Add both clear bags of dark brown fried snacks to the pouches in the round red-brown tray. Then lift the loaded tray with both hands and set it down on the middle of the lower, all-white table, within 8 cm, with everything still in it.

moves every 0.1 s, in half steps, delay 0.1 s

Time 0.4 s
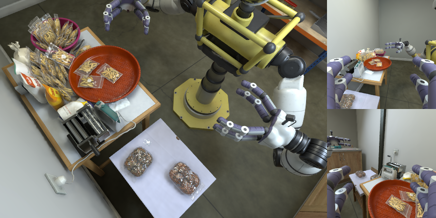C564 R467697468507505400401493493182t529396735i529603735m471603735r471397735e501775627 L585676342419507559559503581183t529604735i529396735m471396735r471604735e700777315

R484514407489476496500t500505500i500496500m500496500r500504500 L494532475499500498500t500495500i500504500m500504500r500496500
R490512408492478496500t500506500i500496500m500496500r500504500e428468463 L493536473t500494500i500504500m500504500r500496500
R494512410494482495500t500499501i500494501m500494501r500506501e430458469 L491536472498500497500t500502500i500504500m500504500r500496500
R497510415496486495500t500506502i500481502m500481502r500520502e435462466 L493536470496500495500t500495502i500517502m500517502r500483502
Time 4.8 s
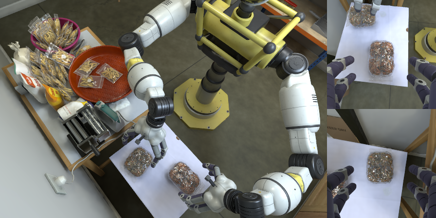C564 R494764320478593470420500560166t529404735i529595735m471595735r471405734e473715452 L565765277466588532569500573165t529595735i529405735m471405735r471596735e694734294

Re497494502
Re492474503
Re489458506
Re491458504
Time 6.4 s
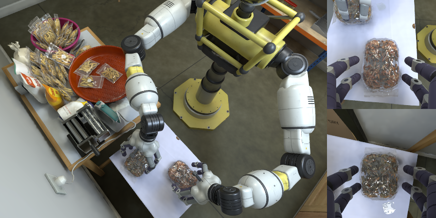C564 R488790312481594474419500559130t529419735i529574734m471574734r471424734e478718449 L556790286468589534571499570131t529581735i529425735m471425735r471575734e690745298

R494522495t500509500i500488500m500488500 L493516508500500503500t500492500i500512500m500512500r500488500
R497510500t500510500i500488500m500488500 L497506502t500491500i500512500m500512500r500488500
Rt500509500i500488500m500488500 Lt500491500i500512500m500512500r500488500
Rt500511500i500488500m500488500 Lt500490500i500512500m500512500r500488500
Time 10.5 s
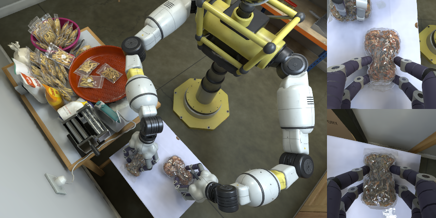C564 R487792311480594472419500559058t529454735i529537735m471536735r471441735e477720449 L555792287466588533571500570064t529548735i529459735m471461735r471539735e691746298

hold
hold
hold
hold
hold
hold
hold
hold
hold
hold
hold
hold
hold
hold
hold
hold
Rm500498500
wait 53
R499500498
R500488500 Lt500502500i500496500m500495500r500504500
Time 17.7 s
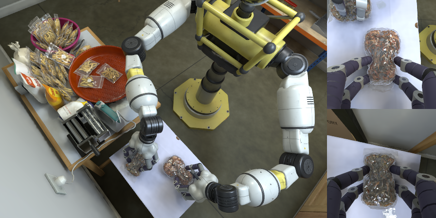C564 R487792311480594472419500559058t529454735i529537735m471536735r471441735e477720449 L555792287466588533571500570064t529548735i529459735m471461735r471539735e691746298

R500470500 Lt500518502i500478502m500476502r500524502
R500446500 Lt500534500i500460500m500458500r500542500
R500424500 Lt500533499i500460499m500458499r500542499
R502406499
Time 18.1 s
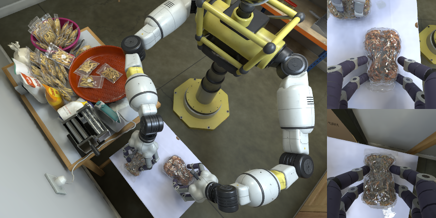C564 R487784311480594472419500559058t529454735i529537735m471537735r471441735e477714449 L555792287467588534571500570119t529575736i529430737m471430736r471570737e690747298

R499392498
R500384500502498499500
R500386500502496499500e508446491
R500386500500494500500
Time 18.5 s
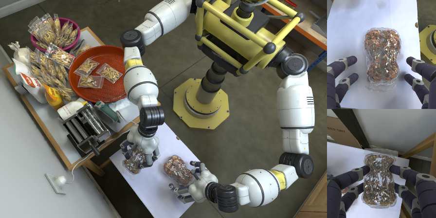C564 R487761311480594472418500558058t529454735i529537735m471537735r471441735e477702448 L555792287467588533571500570149t529587735i529413735m471412735r471587735e690746298

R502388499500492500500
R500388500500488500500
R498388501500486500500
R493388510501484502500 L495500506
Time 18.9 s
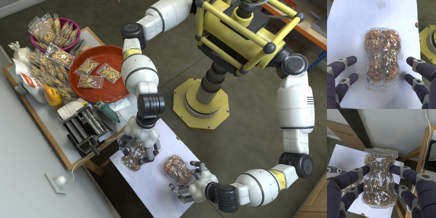C564 R487740311482594470415501552058t529454735i529537735m471537735r471441735e478693447 L555792287467588533571500570149t529587735i529413735m471412735r471588735e690746298

R487392522500482500500 L488500514
R478396538500480500500 L479500523
R471404551500480500500 L473500527
R464418566500480500500 L471500531
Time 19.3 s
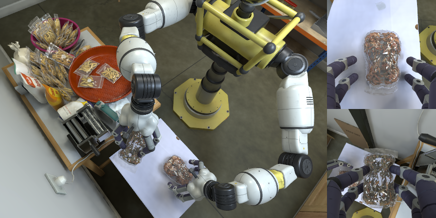C564 R485717316486594468408500540058t529454735i529537735m471537735r471441735e477680451 L553792289467588533571500570149t529587735i529413735m471412735r471588735e689747298

R460434577500480500500e447488559 L471500531
R450448591502480499500 L476500525
R450462594500480497500 L485498516t500492500i500506500m500506500r500495500
R447476596502480496500 L492502509t500486500i500512500m500512500r500489500
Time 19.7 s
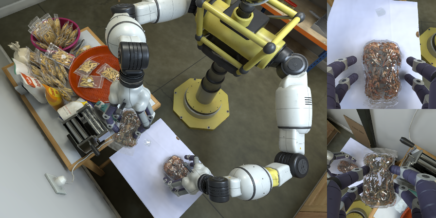C564 R476700334491593465403499524058t529454735i529537735m471537735r471441735e462677468 L547792296467588533571500571149t529587735i529413735m471412735r471587735e684748299

R445486600503478498500 Li500512500m500512500r500489500
R443492602503478498500 L500500500t500494500i500512500m500512500r500489500
R444498603503480498500 Lt500498500i500512500m500512500r500489500
R445502600505480496500e454502596 Lt500497500i500512500m500512500r500488500
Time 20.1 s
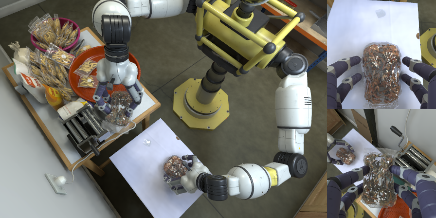C564 R466697352496593463400499510058t529454735i529537735m471537735r471441735e452679483 L546792296467588533571500571123t529574735i529425735m471425735r471576735e684748299

R446504599506480498500e461494596 Lt500494500i500512500m500512500r500488500
R446500602503480498500 Lt500491500i500512500m500512500r500488500
R444508603503480498500 Lt500489500i500512500m500512500r500488500
R440508601503480498500 Lt500488500i500512500m500512500r500488500
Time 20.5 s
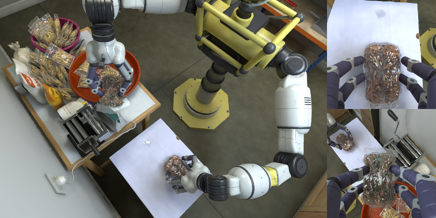C564 R456697374501593463400499494058t529454735i529537735m471537735r471441735e443681504 L546792297467588533571500571106t529569735i529438735m471438735r471563735e684749299

R446512599503480498500 Lt500488500i500512500m500512500r500488500
R444524593504482499500 Lt500488500i500511500m500506500r500487500
R440532594504484499500 Lt500488499i500499499m500506499r500494499
R442538590503486498500 Lt500500499m500506499r500501499
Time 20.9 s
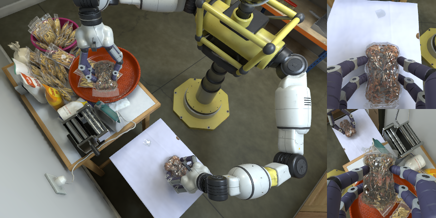C564 R443701397507593464403499478058t529454735i529537735m471537735r471441735e436689528 L546792296466588533571500571083t529556735i529447735m471447735r471553736e684749299

R442550583503490498500
R442568573504492499500 Lt500496500i500508499m500505499r500493499
R445576560504494499500 Lt500489499i500514499m500510498r500485498
R449588545e500536557 Lt500486498i500518497m500515497r500480497
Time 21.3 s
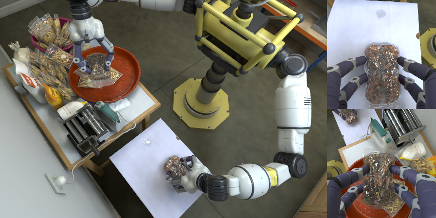C564 R431712414510593465405499470058t529454735i529537735m471537735r471441735e435698544 L546792296466588533571500571085t529555735i529445734m471448735r471554735e684749299

R454600532
R461602518 Lt500490498i500514497m500514497r500486497
R467602512 Lt500491499i500512499m500513498r500487498
R467594509501500502500 Lt500492499i500511499m500512498r500488498
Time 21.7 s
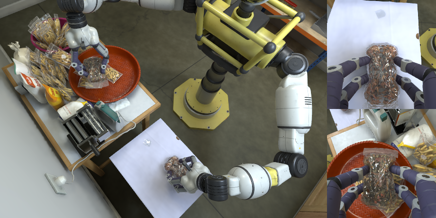C564 R422730420511593466405500469058t529454735i529537735m471537735r471441735e435704552 L546792296467588533571500571067t529547733i529455733m471455734r471544734e684748299

R474576509 Lt500492499i500510499m500512498r500488498
R480556507 Lt500494500i500507499m500509499r500491499
R486538505 Lt500497500i500504499m500506499r500494499
R494518502 Li500502500m500504500r500496500
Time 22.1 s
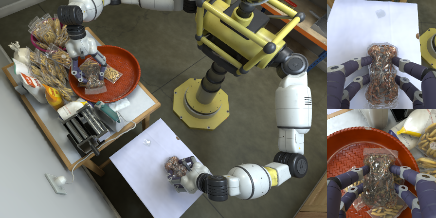C564 R416748422511593466405500469058t529454735i529537735m471536735r471441735e436712557 L546792296467588534571500571056t530542733i529460733m471460734r471539733e684748299

Lt500499500i500501501m500503500r500497500
R500504500500500500500 Li500501501m500502500r500498501
R500502500 Lt500500501i500501500m500502499r500498500
Lr500498500
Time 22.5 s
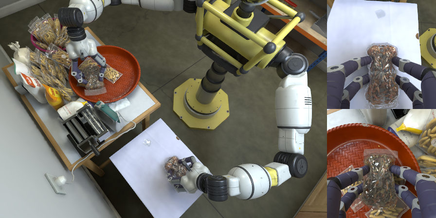C564 R416750422511594466405500469058t529453735i529537735m471536735r471441735e436712557 L546792296467588534571500570060t530543734i529457735m471458735r471542735e684748299

Li500502499m500502499
Li500502500m500502500r500498500
hold
Lt500499500i500502500
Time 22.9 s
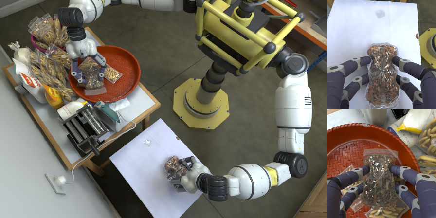C564 R416750422511594466405500469058t529453735i529537735m471536735r471441735e436712557 L546792296467588534571500570063t530543735i529455735m471457735r471542735e684748299

hold
hold
Lr500498499
hold
Lm500502500
hold
hold
Lr500498500
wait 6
R500500500
hold
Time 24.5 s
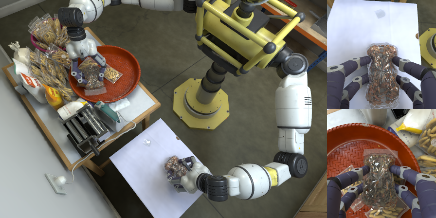C564 R416750422511594466405500469058t529453735i529537735m471536735r471441735e436712557 L546792296467588534571500570063t530544735i529455735m471456735r471543735e684748299

hold
hold
Rt500502500i500498500 L496490508
Rt500497500i500506500m500506500r500499500 L489476516
Rt500486500i500520500m500521500r500494500 L480456527
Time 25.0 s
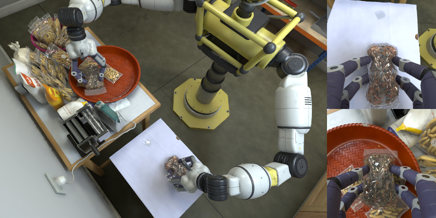C564 R416750422511594466405500469059t529453735i529537735m471536735r471441735e436712557 L546790297467588534571500570063t530544735i529455735m471456735r471543735e684748299

R500500500t500480500i500529500m500530500r500491500 L475438533
R500490503t500483500i500525500m500527500r500492500 L469418543
R498474507m500521499 L467412549
R496452511m500509499r500498500 L462406553
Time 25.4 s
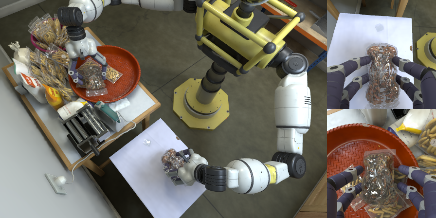C564 R416748423511594466405500469108t529432735i529566735m471566735r471432735e436712557 L540776305466588533571500571063t530544735i529455735m471456735r471543735e678744298

R495436516500502500500m500501500 L463406554
R494426519497510502500m500497500 L462406553503500500500
R495426521495518504500 L463408554504500502500
R496438518491526504500m500498500 L460408557505500504500
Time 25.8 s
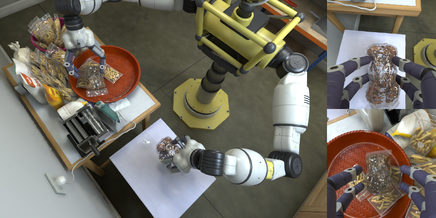C564 R414732427507593464403498476112t529431735i529569735m471570735r471431735e436706560 L531754318466588533570500571063t530544735i529455735m471456735r471543735e664734297

R496456515489530506500t500505500i500495500m500495500r500505500 L460412557
R495470514488532504500m500495500 L457418564504498505500
R495474514488530504500t500505500m500495500r500505500 L455424568504498505500
R495476514488530504500t500505500i500495500m500495500r500505500 L449430572504498505500
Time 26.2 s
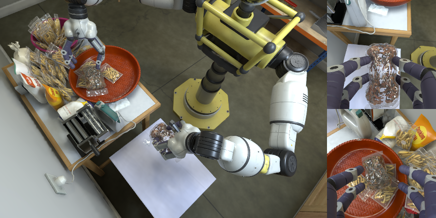C564 R413725429496590457400494497104t529435735i529565735m471566735r471435735e437705566 L523738330464587534569500572063t530544735i529455735m471456735r471543735e656728298

R492476513489530506500t500505500i500495500m500495500r500505500 L444436579505498504500
R492478513489530506500t500505500i500495500m500495500r500505500 L443448582505498504500e434484521
R491480512489530506500t500505500i500495500m500495500r500505500 L442456583504498505500e432488525
R489482516488530504500t500505500i500495500m500495500r500505500 L440464587504498505500
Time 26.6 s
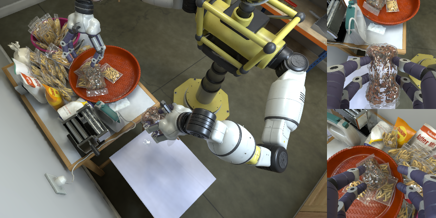C564 R411720432481586453403490521093t529441735i529560735m471560735r471441735e439704573 L512725347462585536568499573063t530544735i529455735m471456735r471543735e642721301

R489482516488530504500t500505500i500495500m500495500r500505500 L441470588504498505500
R488484514489530506500t500506500i500495500m500495500r500505500 L439478589505498506500
R486486515489530506500t500506500i500494500m500495500r500505500 L438482591503498508500
R485488516489530506500t500506500i500494500m500495500r500505500e506492518 L436490589503498508500
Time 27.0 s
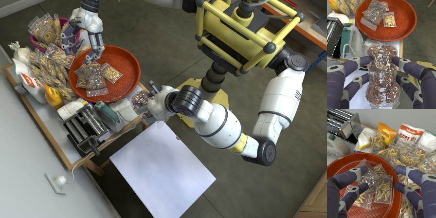C564 R407716435465581452412490547078t529449735i529553735m471554735r471447735e440703579 L497719369459583537567500575063t530543735i529455735m471456735r471543735e624717310

R485488516489530506500t500506500i500494500m500495500r500506500 L438494591505498506500
R483490515489532506500t500506500i500494500m500495500r500506500 L436498592505498506500
R481496514489532506500t500506500i500494500m500495500r500506500 L436500592505498506500e442506543
R481496514489530506500t500506500i500494500m500495500r500506500 L437502593503496508500e442506546
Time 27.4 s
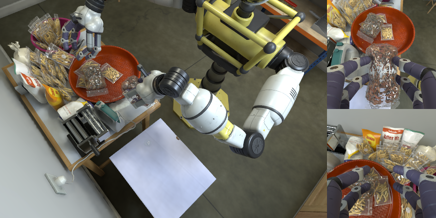C564 R403714438453576455424491565065t529456735i529547735m471548735r471453735e441702581 L485718386457582539566499575063t530543735i529455735m471456735r471543735e614716316

R483496515490530507500t500506500i500494500m500495500r500506500 L437502593e444504549
R482496516490532507500t500506500i500494500m500495500r500506500 L434502593502498506500
R481498514489532506500t500506500i500494500m500495500r500506500 L436508592502498506500
R476502515491532504500t500506500i500494500m500495500r500506500 L438518591502498506500
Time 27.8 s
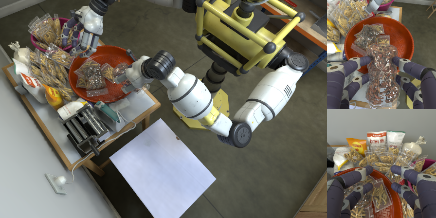C564 R398712442438570463445495583048t529465735i529538735m471542735r471461735e441703580 L470719409455580539565499576063t530543735i529455735m471456735r471543735e597714331

R475500516492530506500t500506500i500494500m500495500r500506500 L438522588502498506500
R471498519492528506500t500506500i500494500m500495500r500506500 L438534585
R467500522494524505500t500506500i500494500m500495500r500506500 L443546582e462524553
R467500522495518504500t500506500i500494500m500495500r500506500 L449566572e470542550
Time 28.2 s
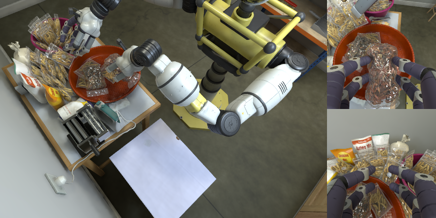C564 R391712447430565473463499593033t529473735i529531735m471536735r471469735e440704578 L457726428454580540565499576063t530543735i529455735m471456735r471543735e586714344

R474500519497510502500t500506500i500494500m500495500r500506500 L458578558
R486496511t500506500i500494500m500495500r500506500 L471582541
Rt500506500i500494500m500495500r500506500 L484574522
R500500500t500506500i500494500m500495500r500506500 L493560508
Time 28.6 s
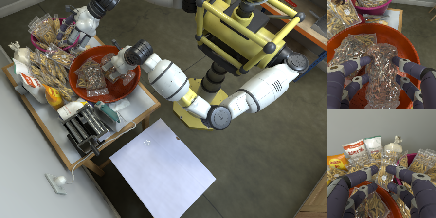C564 R387712449428565475467501595018t529481735i529524735m471530735r471476735e440705579 L450742438453579539564500577063t530543735i529455735m471456735r471543735e583723351

Rt500506500i500494500m500495500r500506500 L497544500502500503500
Rt500506500i500493500m500495500r500506500 L500524497m500503499
Rt500506500i500493500m500495500r500506500
Ri500493500m500495500r500506500
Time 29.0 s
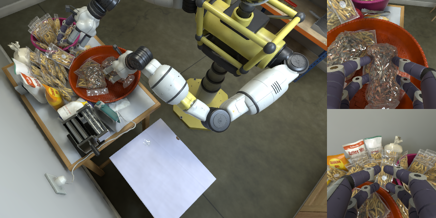C564 R387712450428564475467500595002t529489735i529516735m471524735r471483735e440705579 L450748438452578540564500577063t530544735i529455735m471457735r471544735e585727350

Ri500493500m500495500r500506500 L500502500
Ri500495499m500495500r500506500
Rm500495500
Rm500495500
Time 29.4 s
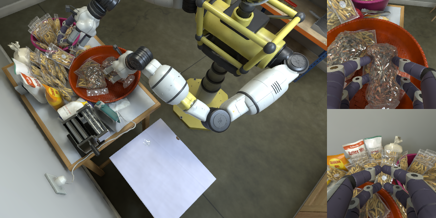C564 R387712450428564475467500595000t529489735i529512736m471518735r471489735e440705579 L450748438452578540564500577063t530544735i529455735m471457735r471544735e585727350

Rt500502499i500497499m500495500
Rm500495500
Rm500494500
Rt500503499i500495498m500497499r500504499
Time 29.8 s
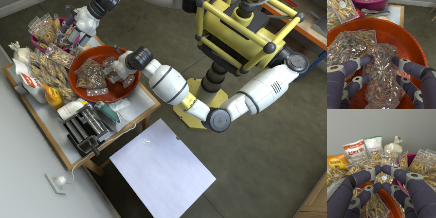C564 R387712450428564475467500595000t529490735i529512736m471513735r471490735e440705579 L450748438452578540564500577063t530544735i529455735m471457735r471544735e585727350

Rt500504499i500494498m500497498r500505498
Rr500505498
hold
Rt500503499m500497499r500503499
Rt500502499i500495498
hold
Rm500497499
hold
Rt500502498r500503498
hold
Rt500503498m500496498r500504498
Ri500494497
Rm500496498
hold
Ri500495498
Ri500496498
hold
Rt500502498
hold
Rt500502499
hold
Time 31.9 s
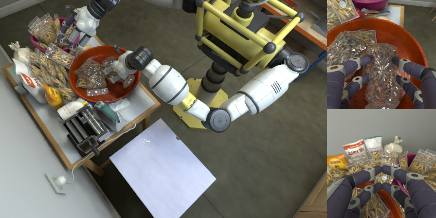C564 R387712450428564475467500595000t529489734i529511734m471513734r471491734e440705579 L450748438452578540564500577063t530544735i529455735m471457735r471544735e585727350

hold
hold
Rm500497498r500503498
Ri500497498
Rt500502499m500497499
Rm500497499
hold
hold
hold
hold
hold
hold
Ri500497499
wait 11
Rt500501499
hold
hold
hold
hold
hold
hold
hold
Rm500498499
Rt500502499 Lt500500499i500502500m500501500r500498500
Lt500507500i500495500m500494500r500505500
Rr500502499 Lt500517500i500484500m500482500r500517500
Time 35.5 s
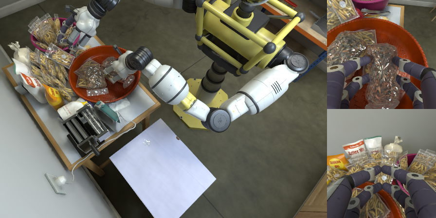C564 R387712450428564475467500595000t529489734i529511734m471514734r471491734e440705579 L450748438452578540564500577063t530544735i529455735m471457735r471544735e585727350

Rm500497499 Lt500522500i500478499m500476500r500523499
Lt500517500i500482499m500480500r500520499
Lr500511500
Rr500503499 Li500496500m500497500r500503500
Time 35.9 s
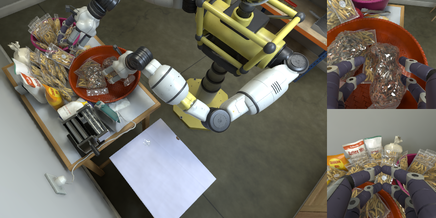C564 R387712450428564475467500595000t529489733i529511734m471513734r471491734e440705579 L450748438452578540564500577108t530567735i529434734m471433735r471567735e585727350

hold
hold
Ri500496499
L502498499
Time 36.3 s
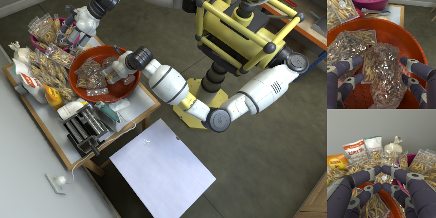C564 R387712450428564475467500595000t529489733i529511734m471513734r471491734e440705579 L450748438452578540564500577111t530568735i529431735m471431735r471569735e585727350

L505486494
Ri500497499 L513468488
L523446481
L530432473500498497500e509470478
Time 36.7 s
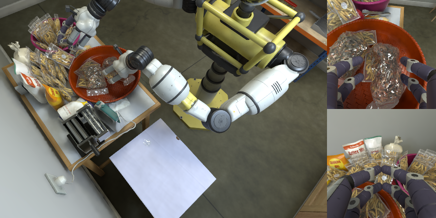C564 R387712449428564475467500595000t529488734i529511734m471513734r471491734e440705579 L451745437452578540564500577111t530568735i529431735m471431735r471569735e585726348

L532426462502488493500e511466477
R499502498 L531434457504480489500t500493500i500507500m500507500r500493500
R496506498 L526454458505472486500t500488500i500512500m500512500r500488500
R495516496 L519470461507468485500t500488500i500512500m500512500r500488500
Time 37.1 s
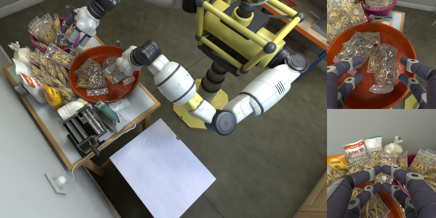C564 R387712449428564475467500594000t529488734i529511734m471513734r471491734e440705579 L458731429451579537557497582109t530567735i529433735m471433735r471567735e588719343

R495524496500504503500 L512482466508468484500t500488500i500512500m500512500r500488500
R495526494499508506500 L509488466508468484500t500488500i500512500m500512500r500488500
R496528491500510507500 L509492466505468484500t500487500i500512500m500512500r500488500
R496526491499514508500 L509494466505468484500t500487500i500512500m500513500r500488500
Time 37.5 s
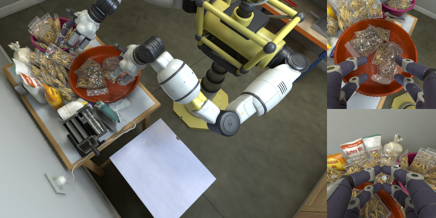C564 R386717448425563477471500596000t529488734i529511734m471513734r471491734e440707577 L461726420452583529532485594072t530548735i529450735m471450735r471550735e589712340

R496528491497516510500 L508496464505468484500t500488500i500512500m500513500r500487500
R496530491498518511500 L507496462507466485500t500494500i500511500m500506500r500489500e497488502
R492528493498518511500 L506500464505468486500t500496500i500505500m500506500r500494500
R491526492499514508500 L507502465505468486500t500497499m500503499r500498499
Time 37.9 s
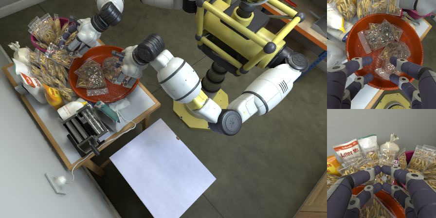C564 R384723447419557486483500598000t529488734i529511734m471513734r471491734e438711570 L463725412455587522506478597045t530535735i529464735m471463735r471535735e589710340

R488528494499510506500e497508482 L506500464507466485500t500494498i500505498m500508498r500495498
R485526496501506504500 L507500462507466485500t499500500i500501500m500501500r500499500
R486522498 L506502461505466484500t500502501
R487516499i500498499 L504504462505468484500t500503501i500499501m500498501
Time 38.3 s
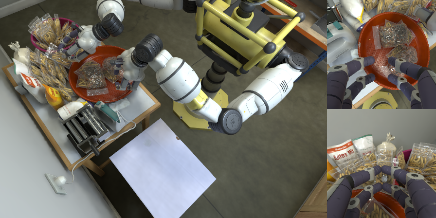C564 R382727446416553491489500599000t529488734i529511734m471513734r471491734e438712567 L464725405459590517482474595038t530531734i529467734m471468734r471532734e589707340

R487510502 L506504461507468485500
R484506502 L505508456505468486500
R486504501 L505520446503472488500
R487504502 L501530447503478490500
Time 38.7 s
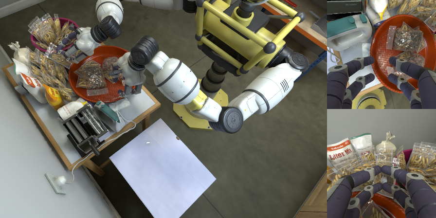C564 R379730446416553491489500599000t529489734i529511734m471513734r471491734e438713568 L466727396466593513457472586042t530534735i529466735m471466735r471533735e588704340

R488504504t500503500i500496499m500497499r500505499 L498536464501488494500
R486502505t500507498i500491497m500491497r500510497 L494532489e501524502
R485502503t500511496i500486494m500486495r500515494 L494520502e498516504
R487502502i500485494
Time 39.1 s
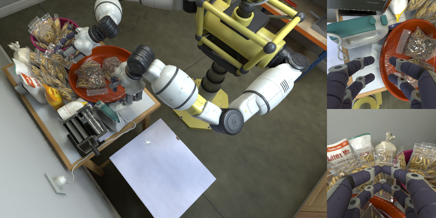C564 R376731447416553491489500599000t529489734i529511735m471513734r471492734e438713569 L466733388469595511447473580042t530534735i529466735m471466735r471534735e589707339

R485502503t500510496 L500498500
R486498505 L501498502500498500500
R490502503t500510496i500485494
R496502501 L500502500500500500500
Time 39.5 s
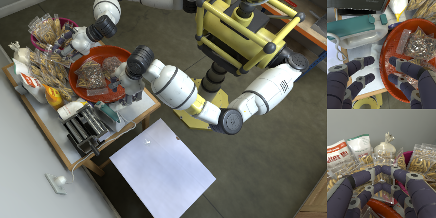C564 R373731448416553491489500599000t529490734i529511735m471512734r471492734e439713570 L465734388469595511446474580042t530534735i529466735m471466735r471534735e589708340

hold
Rt500511496i500484494r500514494
hold
Ri500484493
hold
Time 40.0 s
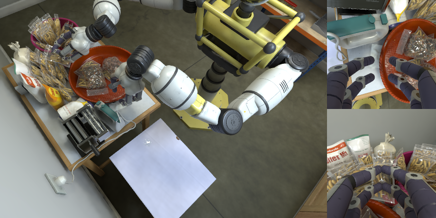C564 R372731448416553491489500599000t529491735i529511735m471512734r471492734e439713570 L465734388469595511447474580042t530534735i529466735m471466735r471534735e589708340

hold
hold
hold
hold
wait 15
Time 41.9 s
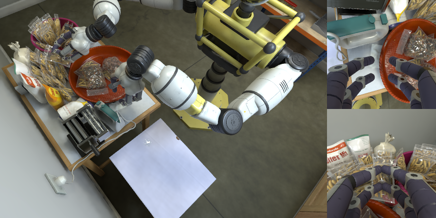C564 R372731448416553491489500599000t529491735i529511735m471512734r471492734e439713570 L465734388469595511447474580042t530534735i529466735m471466735r471534735e589708340

hold
hold
hold
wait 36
R496500501
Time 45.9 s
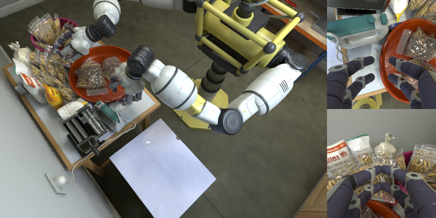C564 R372731448416553491489500599000t529491735i529511735m471512734r471492734e439713570 L465734388469595511447474580042t530534735i529466735m471466735r471534735e589708340

R490500503
R487500502
R485502503
R484502502
